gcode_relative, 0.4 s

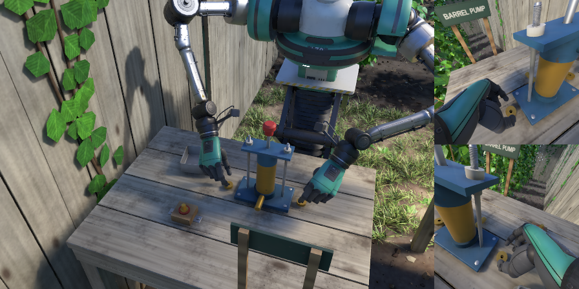R 505 -178 45, -6 41 -91, 99 14 0, 21, tips 15 22 124, 15 72 125, 7 43 73, -10 39 64, -21 39 59. L 498 61 46, -7 -42 -90, -99 14 1, 20, tips 15 -22 124, 15 -72 125, 6 -43 74, -10 -40 65, -21 -39 59. Base. Camera 1278 115 833, -72 -30 -62, -36 93 -3

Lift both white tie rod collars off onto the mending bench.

T1 G91 G1 X-0.3 Y0.6 Z5.9 A0.0 B0.0 C0.0 S21.5
T1 M100 (ring) 0.0 0.6 0.9
T2 G91 G1 X0.2 Y0.1 Z6.6 A0.0 B0.0 C0.0 S20.6
